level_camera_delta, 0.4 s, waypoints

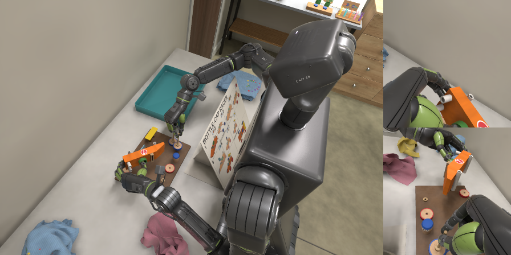R 33 831 618, 24 91 -33, -81 0 -59, 0, tips 14 39 125, 16 55 126, 7 44 66, -10 41 58, -21 40 53. L -136 805 446, -20 42 88, 98 2 21, 51, tips 14 -12 125, 24 -79 125, 6 -76 125, -10 -42 58, -22 -41 52. Base. Camera 963, 8 78 62, 99 -11 0

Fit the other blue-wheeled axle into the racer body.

R448497495500500501500t501508497i501491497m500501499r500500500l501500500 L499500500500500500485t501493500i499504500m500504500r500501501l501501501 B500500500
